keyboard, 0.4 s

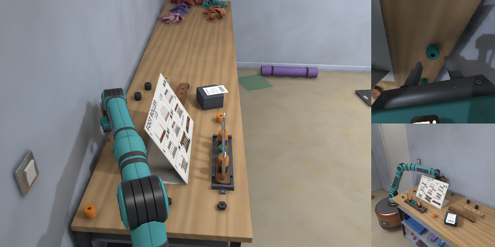R -294 899 1161, -11 97 23, -90 0 -43, 56. Base. Camera 1824, 0 58 81, 100 0 0

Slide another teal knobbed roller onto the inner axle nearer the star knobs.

> a2 f33 w1
